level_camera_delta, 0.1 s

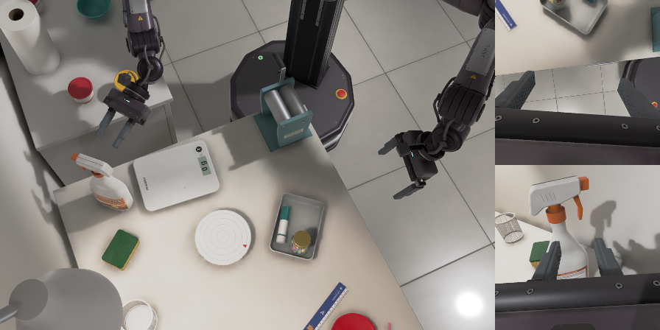R -333 1322 632, -49 24 -84, -86 0 51, 44. L 380 1279 524, -39 92 -8, -22 0 98, 110. Camera 1532, 2 92 39, 100 -2 0

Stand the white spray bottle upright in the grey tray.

R510501472 L500500500
